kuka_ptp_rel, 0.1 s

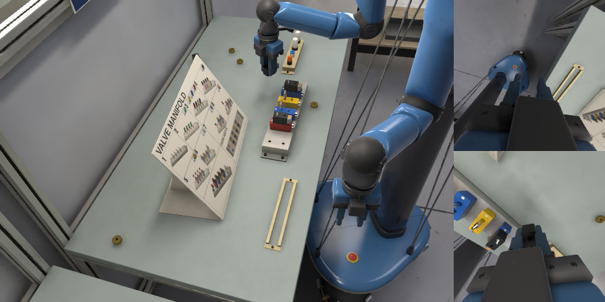R joints 8 -12 122 -1 -109 -41, 347 -257 118, 0 -1 -100, 53 -85 1, 26. L joints 41 -11 125 0 -113 34, 285 394 140, 0 0 -100, 97 -26 0, 36. Torso joints 831. Base. Camera 564 875 953, -2 -68 -73, -99 13 -9

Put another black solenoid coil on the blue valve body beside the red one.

R: PTP_REL {A1 -5.21, A2 0.03, A3 0.93, A4 -0.14, A5 -1.13, A6 13.42}
R: GRIP(0.0)
